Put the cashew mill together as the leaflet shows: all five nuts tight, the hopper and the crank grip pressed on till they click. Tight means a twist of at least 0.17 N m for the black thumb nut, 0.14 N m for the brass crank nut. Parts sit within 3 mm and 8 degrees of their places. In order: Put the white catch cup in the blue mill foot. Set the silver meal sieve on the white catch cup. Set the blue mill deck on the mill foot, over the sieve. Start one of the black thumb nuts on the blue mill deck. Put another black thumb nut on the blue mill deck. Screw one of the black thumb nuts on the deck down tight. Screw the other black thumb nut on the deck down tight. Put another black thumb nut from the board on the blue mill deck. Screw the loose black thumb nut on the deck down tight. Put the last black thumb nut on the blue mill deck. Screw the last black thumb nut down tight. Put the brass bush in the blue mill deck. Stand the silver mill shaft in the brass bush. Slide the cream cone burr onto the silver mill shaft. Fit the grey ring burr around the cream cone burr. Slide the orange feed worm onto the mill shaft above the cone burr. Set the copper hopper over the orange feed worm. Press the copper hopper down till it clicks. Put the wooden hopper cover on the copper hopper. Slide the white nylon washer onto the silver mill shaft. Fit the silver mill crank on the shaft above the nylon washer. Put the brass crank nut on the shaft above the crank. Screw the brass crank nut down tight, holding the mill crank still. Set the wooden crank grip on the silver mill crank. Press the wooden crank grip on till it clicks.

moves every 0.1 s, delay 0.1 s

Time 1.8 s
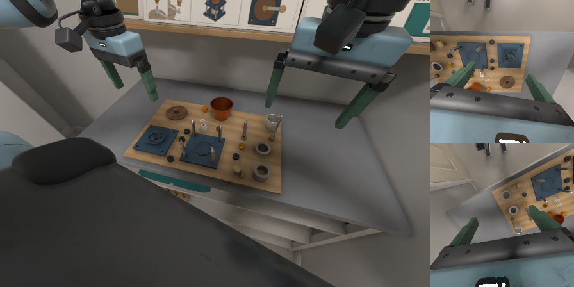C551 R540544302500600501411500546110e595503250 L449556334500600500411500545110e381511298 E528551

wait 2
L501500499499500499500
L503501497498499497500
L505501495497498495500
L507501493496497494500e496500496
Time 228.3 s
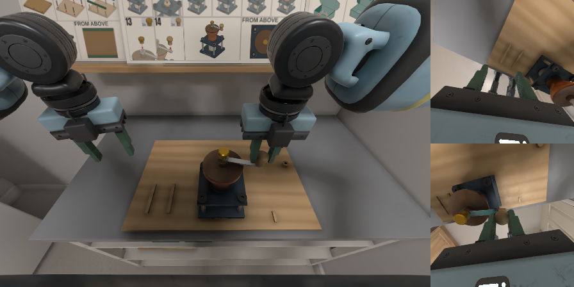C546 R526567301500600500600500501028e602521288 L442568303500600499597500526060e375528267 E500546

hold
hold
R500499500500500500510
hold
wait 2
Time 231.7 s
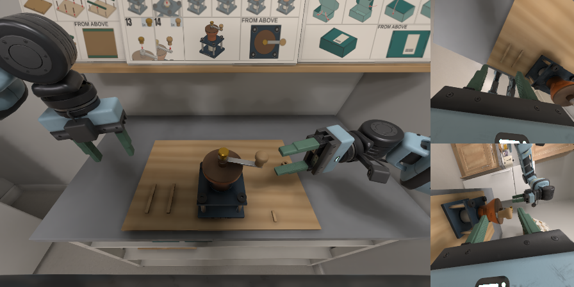C546 R535567299402513487487401498064e641554249 L442568303500600499597500526060e375528268 E500546

R500501501500514506500
R501500501500514506500
R499500502500513507500
R498500502501512506500
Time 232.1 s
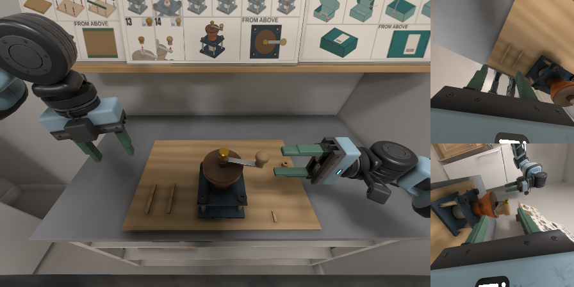C546 R535567300400503508497400500064e643561240 L442568303500600499597500526060e375528268 E500546

R499500501500508504500
hold
R500500500500500500500
hold
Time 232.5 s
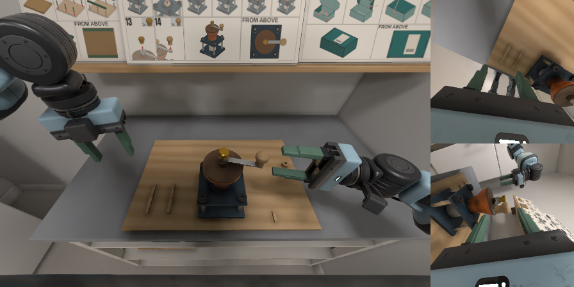C546 R535567300401500515500400500064e643563237 L442568303500600499597500526060e375528267 E500546

hold
R486501503e494515509
R473501505e487526519
R470501505500501500500e486525520
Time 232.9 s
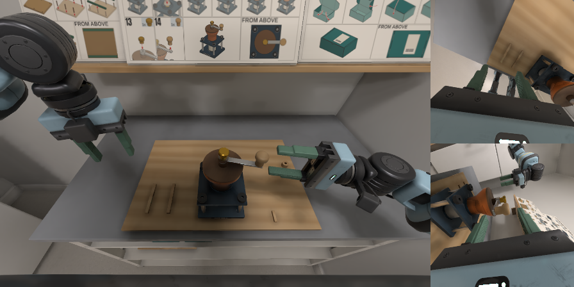C546 R529567301401500514500400500064e640569241 L442568303500600499597501526060e375528268 E500546

R476500504500501500460e488517517
R487499502500500500460e492510510
R496498501500500500460e497504503
R500499500500500500460e499503499
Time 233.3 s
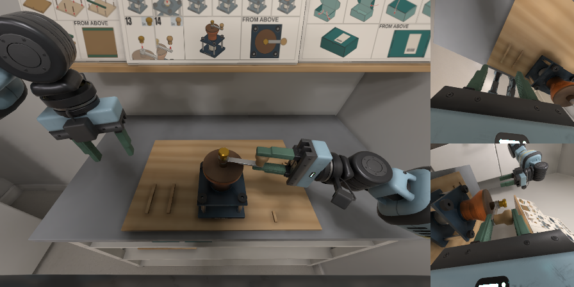C546 R523567302401500515500400500039e636574245 L442568303500600499597500526060e375528267 E500546

Re499503499
R500499500
hold
hold
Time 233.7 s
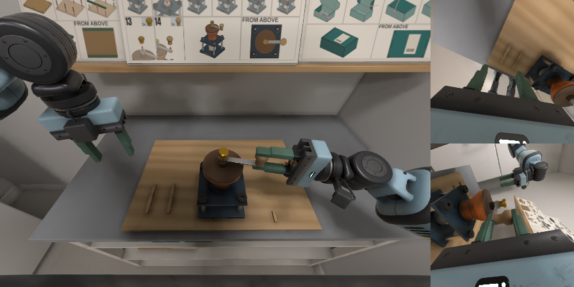C546 R523567302401500515500400500038e636575245 L442568303500600499597500526060e375528267 E500546

R500500501500499500500
R500500505500493500500
R500500509500486501500
R499500511500483501500
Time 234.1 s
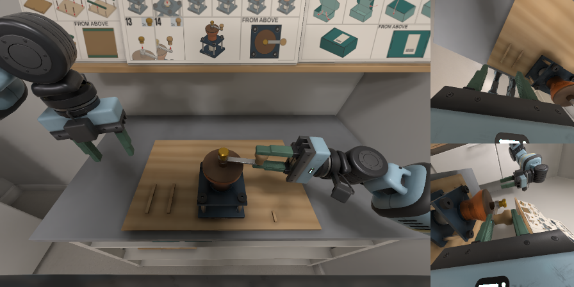C546 R523567304400501507499400500038e635576247 L442568303500600499597500526060e375528268 E500546

R499499510500484500500
R499499506500490500500
R498499501
R499499497500503501500
